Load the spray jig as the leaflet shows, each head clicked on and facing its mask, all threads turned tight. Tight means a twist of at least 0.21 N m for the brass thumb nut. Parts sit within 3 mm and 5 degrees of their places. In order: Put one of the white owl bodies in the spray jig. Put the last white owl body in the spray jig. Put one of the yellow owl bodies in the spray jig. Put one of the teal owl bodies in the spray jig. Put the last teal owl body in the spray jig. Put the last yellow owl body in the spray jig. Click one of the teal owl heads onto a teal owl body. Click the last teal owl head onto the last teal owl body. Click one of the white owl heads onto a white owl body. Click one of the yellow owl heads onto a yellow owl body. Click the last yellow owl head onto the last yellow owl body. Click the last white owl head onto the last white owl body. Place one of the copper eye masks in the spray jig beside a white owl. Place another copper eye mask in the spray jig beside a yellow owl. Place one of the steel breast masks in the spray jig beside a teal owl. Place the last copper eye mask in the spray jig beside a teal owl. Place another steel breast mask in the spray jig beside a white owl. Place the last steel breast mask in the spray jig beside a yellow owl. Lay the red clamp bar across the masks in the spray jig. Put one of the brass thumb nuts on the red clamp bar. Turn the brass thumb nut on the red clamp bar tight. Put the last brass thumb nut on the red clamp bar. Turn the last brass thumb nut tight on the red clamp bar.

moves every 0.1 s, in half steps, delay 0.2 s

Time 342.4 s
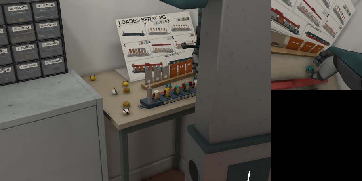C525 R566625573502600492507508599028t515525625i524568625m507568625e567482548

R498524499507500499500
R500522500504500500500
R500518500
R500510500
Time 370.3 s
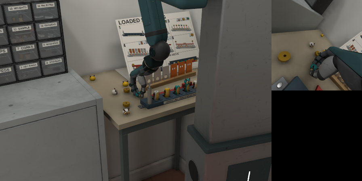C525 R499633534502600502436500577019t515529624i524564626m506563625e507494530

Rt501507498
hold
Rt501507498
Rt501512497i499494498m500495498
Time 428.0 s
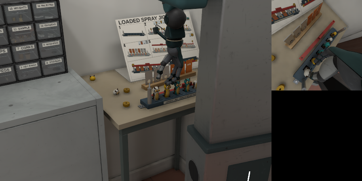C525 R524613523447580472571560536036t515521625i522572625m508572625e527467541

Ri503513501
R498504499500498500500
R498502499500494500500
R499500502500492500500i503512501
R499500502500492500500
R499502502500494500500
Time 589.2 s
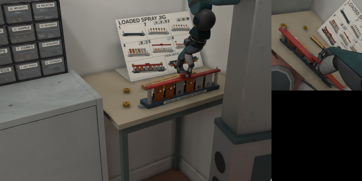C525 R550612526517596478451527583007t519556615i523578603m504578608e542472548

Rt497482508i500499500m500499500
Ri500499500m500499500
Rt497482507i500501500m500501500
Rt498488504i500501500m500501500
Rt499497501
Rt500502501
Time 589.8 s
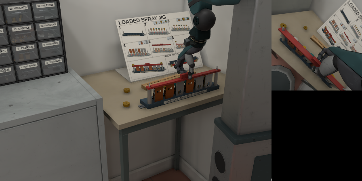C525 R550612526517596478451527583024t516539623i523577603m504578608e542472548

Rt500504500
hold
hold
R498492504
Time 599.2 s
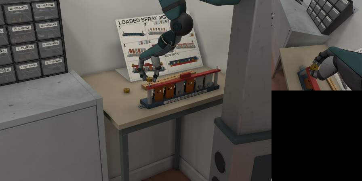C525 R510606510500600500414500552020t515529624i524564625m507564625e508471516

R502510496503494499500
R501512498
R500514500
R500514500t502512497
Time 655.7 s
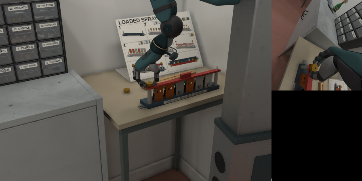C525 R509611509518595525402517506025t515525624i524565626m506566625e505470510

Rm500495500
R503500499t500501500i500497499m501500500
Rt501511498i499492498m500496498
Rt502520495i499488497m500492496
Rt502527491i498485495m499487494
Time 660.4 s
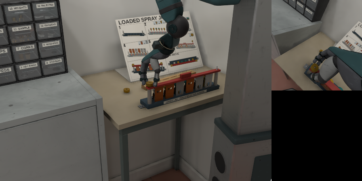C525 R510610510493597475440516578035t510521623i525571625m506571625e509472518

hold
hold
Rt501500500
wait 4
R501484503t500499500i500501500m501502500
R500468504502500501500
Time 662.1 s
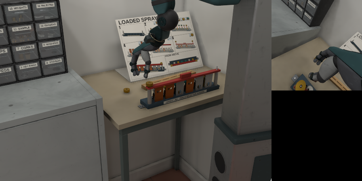C525 R499609525497599486432508573038t515521624i524574625m507574625e513469523

R457562566517484497500
R462556562514486498500
R470544548512490499500
R479530532509492500500
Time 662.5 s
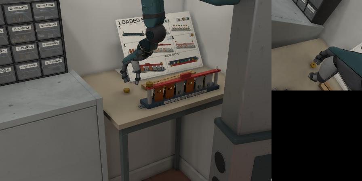C525 R490622539500600497424502565038t515521624i524574625m507574625e514482526

R490516517
hold
R502498501500500500500
hold
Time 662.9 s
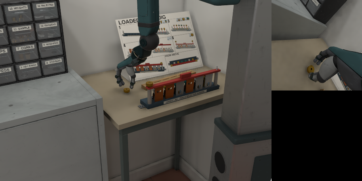C525 R486628545501600502421500562038t515521624i524574625m507574625e515487526

R500502500
R498510499
R499520497
R499522497
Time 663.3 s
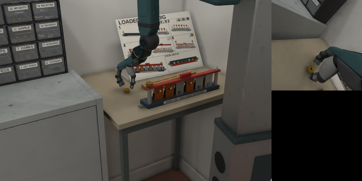C525 R486628546501600502421500562038t515521624i524574625m507574625e515488526

R501520498
R500512500
hold
hold
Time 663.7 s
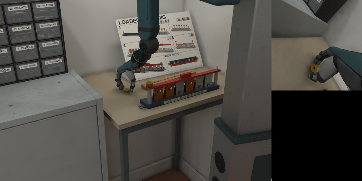C525 R486632545501600502421500562038t515521624i524574625m507574625e515492526

hold
Rt500504500i500495500m500496500
hold
Rt500504500i500495500m500496500
Rt500503500i500495500m500496500
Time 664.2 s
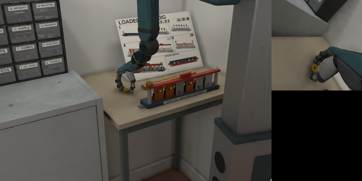C525 R486633545501600502421500562032t515523624i524570625m507571625e515492526

Rt500503500i500495500m500496500
Rt500503500i500495500m500496500
Rt500503500i500495500m500496500
Rt500499500i500499500m500496500
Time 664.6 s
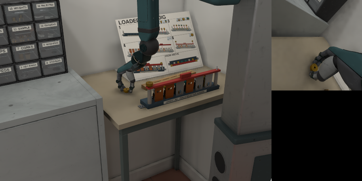C525 R486633545501600502421500562025t515526624i524565626m507567625e515492526

Rm500496500
Rm500495500
Rt501504500i500497500m499500500
Rt501509498i499495499m499499499
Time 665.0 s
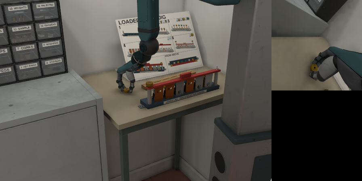C525 R486633545501600502421500562024t515525624i524564626m507563625e515492526

Rt501511498i499495499
Ri499495499m500497499
hold
Ri499494498m500496499
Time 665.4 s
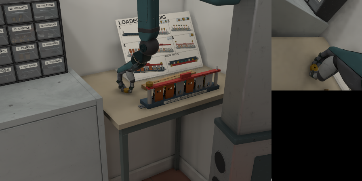C525 R486633545501600502421500562021t515527624i524563626m506563625e515492526

Rt500508498
hold
hold
hold
R511488500500502500500
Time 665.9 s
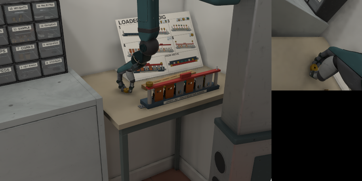C525 R486633545501600502421500562021t515527624i524562625m506563625e515492526

R526474501500504500500
R553464504500510500500
R581462505500516500500
R600460507500520500500
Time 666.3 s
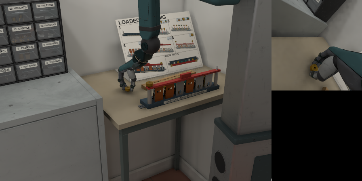C525 R488630545501600502422500563021t514527624i524562625m506563625e516489527

R607460506500522500500t501511498
R609458507498524499500t501512497i499494498m500496498
R610458509498526499500i499493498m500495498
R610458509500528500500
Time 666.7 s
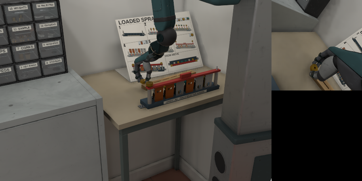C525 R510621546501600501433499574020t514527624i524562625m506563625e525480537

R612458508500530500500
R612458508500532500500
R610458507500532500500
R610460509500534500500
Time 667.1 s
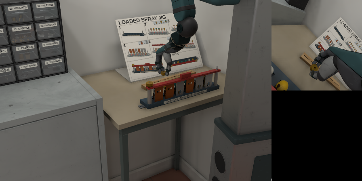C525 R532612548500600501449500586020t514527624i524562625m506563625e540473546

R614464509498536499500
R616474510498540499500
R619488509500540500500
R619502509500542500500
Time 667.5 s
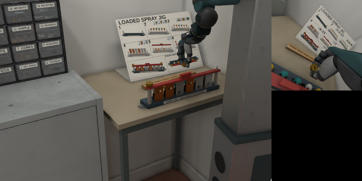C525 R554604549500600500472500596020t514527624i524562625m506563625e560468553

R613512506500540500500
R592514506500532500500
R566512505501522498500
R536506503
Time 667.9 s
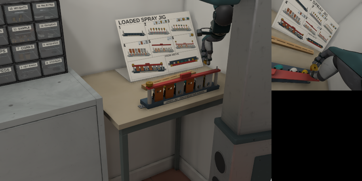C525 R576604550499600500501500600020t514527624i524562625m506563625e582470556

R515502500501504498500t501510498i499494499m500496499
Rt501508499i499495499m500497499
hold
hold
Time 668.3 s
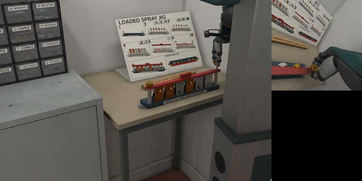C525 R583605551500600500508500600020t514527624i524562626m506563625e587471556

Rt501509498
hold
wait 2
R501502498498498499500
R499504497496498498500
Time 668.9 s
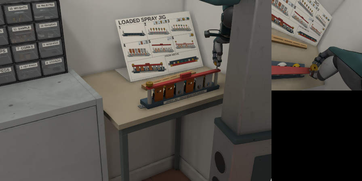C525 R583605551500600500508500600021t514527625i524562626m506563625e587471556

R498508499
R500512500
R500514500
R500514500
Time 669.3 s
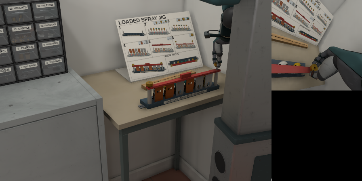C525 R583607551501600499507501600021t514527625i524562626m506563625e587472556

hold
hold
R501500498
hold
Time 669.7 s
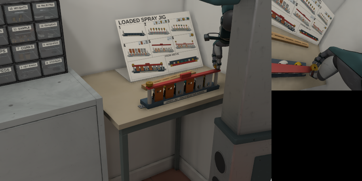C525 R583609551501600499507501600022t514527625i524563626m506564626e587474556

Rt501506499i500495499m500497499
Rt500502500i500498500m500499500
Rt500499500i500501500m500501500
Rt500497500i499503500m500503500
Rt500495500i499505500m500505500
Rt500491500i500511499m500510500
Rt501495500i500510499m500508500
Ri500506499
Ri500501500m500501500
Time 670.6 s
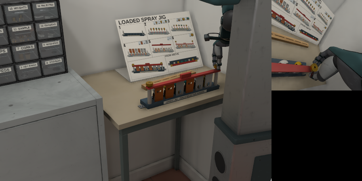C525 R583609550501600499507501600036t514520625i524571626m506571626e587474556

Rt500501500i500499500
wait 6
R499500502498496499500
R496496505484482491500
R494490508469464482500
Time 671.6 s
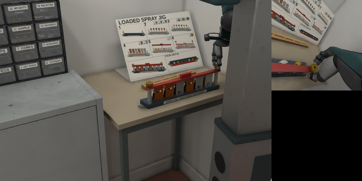C525 R583609551501600498506502600039t515520625i524574625m506574625e587474556

R491490509451444476500
R491492509443430475500
R489492510439420480500
R490494509443418486500
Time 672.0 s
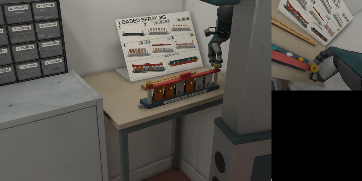C525 R582607551521594473473532591039t515520625i524574625m506574625e583461555

R493496501455416489500
R498498495469420495500
R507500490484446497500
R514500489496476500500
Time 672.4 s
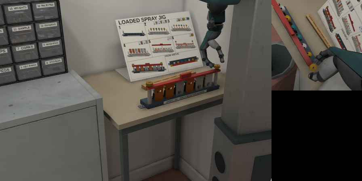C525 R582606552546581464439558553039t515520625i524574625m506574625e579458554

R512500492
hold
R504502495i500496500
Ri500495500m500497500
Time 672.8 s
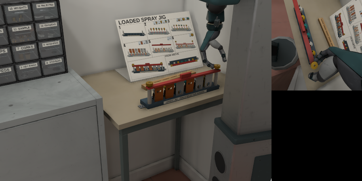C525 R583606551552580470431560539041t515520625i524577626m506575626e578458554

R504502495498510499500i500494500
R505502498498550499500m500497499
R507502499500592500500i499493499m500496499
R510502498500616500500
R512502499500622500500i499494499m500496499
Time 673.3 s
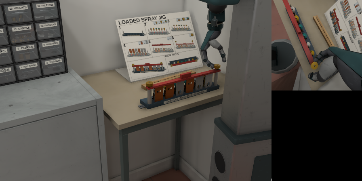C525 R583606550540580455447561559040t515520625i525575626m507575626e581458554

R511502496500624500500
R510502493500622500500i498494499m500496499
R508500492500622500500i498494499
R506500492500622500500m500496499
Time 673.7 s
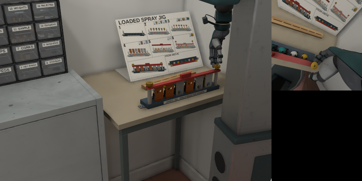C525 R583606550492580440510560579039t515520625i525574626m507574625e588459554

R504500491500624500500i498494499
R502500490500624500500
R501500487500622500500
R500500489500622500500
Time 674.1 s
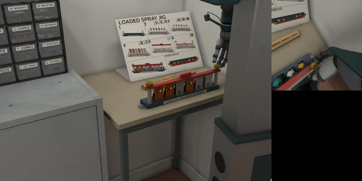C525 R582606551450580468567560544038t515520625i523573625m507574625e592458553

R499500488500622500500
R496500489500622500500m499496500
R495500491500622500500
R492500494500622500500i500496500
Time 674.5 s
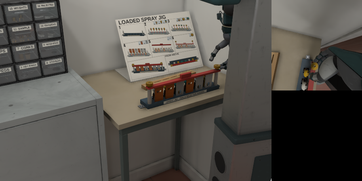C525 R583606551442580517577560478038t515520625i523572625m507574625e591459553

R491500496500622500500
R493500497500618500500i500496499
R496502489500588500500
R498502484500554500500i499497499m500496499
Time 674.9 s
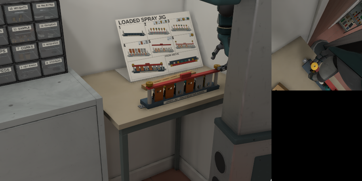C525 R583606551474580555534561428038t515520625i524572626m506574626e584459554

R502500486500526500500
Ri500503501m501501500
R501500498i501504501m501503501
hold
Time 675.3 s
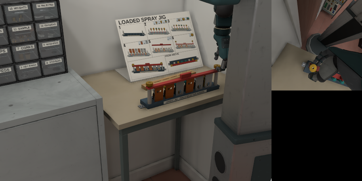C525 R583606549489580559515561422035t515520625i523570625m506570625e582460554

Rm500502500
hold
hold
R498500499
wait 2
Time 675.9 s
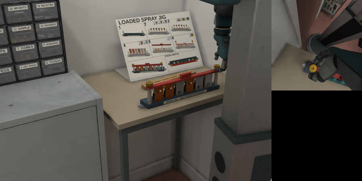C525 R583606549489580559515561422038t515520625i524573625m507573625e582460554

hold
R507500503500454500500
R513500506500408500500
R516500509501386498500
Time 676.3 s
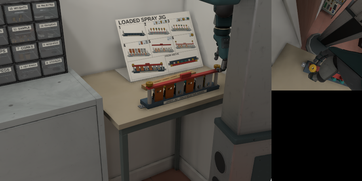C525 R583606549487580559517561422038t515520625i524573625m506573625e583460554

R513498510501384498500
R510498513501384498500
R506500516500384500500
R503500517498384499500
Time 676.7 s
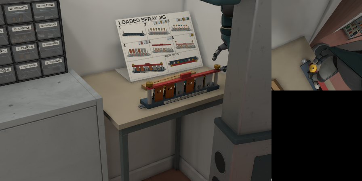C525 R585606550449580532568560459038t515520625i524573625m506573625e592459553

R499500517500384500500
R495500515500384500500
R492500514500386500500
R490500513500384500500
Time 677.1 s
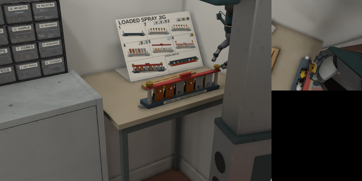C525 R585606551441580490579560514038t515520625i524573625m506573625e594459553

R488500512500384500500
R487500510500384500500
R485500504498386499500
R482500501498386499500
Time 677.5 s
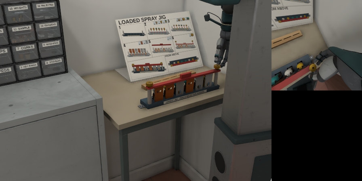C525 R584606552474580446535560572038t515520625i524573625m506573625e589459553

R484498497500386500500
R485498495500384500500
R486500492500386500500
R488500488500386500500
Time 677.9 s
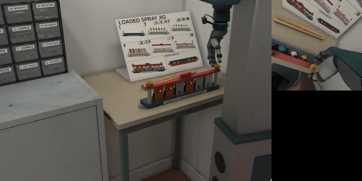C525 R582606552522580444471560574038t515520625i524573625m506573625e581459554

R490500487500386500500
R494500484497384501500
R497500483498384499500
R500500485500386500500
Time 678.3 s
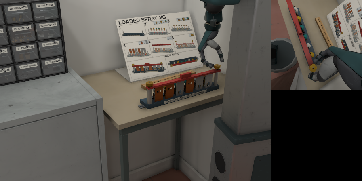C525 R581606551556580478426560529038t515520625i524573625m506573625e574459554

R505500485500386500500
R507500484500384500500
R511500485500384500500
R511500490502384501500
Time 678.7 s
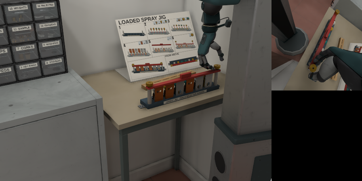C525 R581606550554580526428560465038t515520625i524573625m506573625e572459554

R513500495502390501500
R513500506500418500500
R510500517500450500500
R506500516500476500500
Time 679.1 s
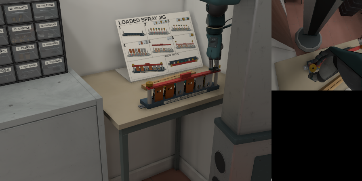C525 R582606549519580557475560424038t515520625i524573625m506573625e576459554

hold
hold
hold
R499500506500548500500
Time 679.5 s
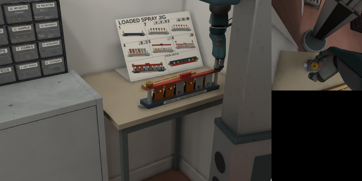C525 R583606551510580559487560421039t515520625i524575626m506574625e578459554

R497500507500594500500i500498500
R494500508500616500500m500498500
R496500509500616500500m500497500
R498502510500618500500m500496500
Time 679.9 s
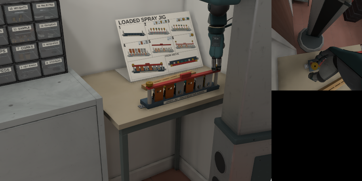C525 R583606551533580550457560432040t515520625i524574626m507576625e575459554

R500502509501618498500i499498499
R500500509501618498500
R504500511501618498500m499495500
R506502507501618498500m499494500
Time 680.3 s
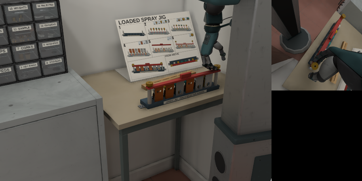C525 R583606550559580509421560485040t515520625i524574625m507576626e575458554

R506502505501620498500m499493499
R507502503501618498500m500493499
R510502502500618500500i499497500
R510500498500618500500m500493499
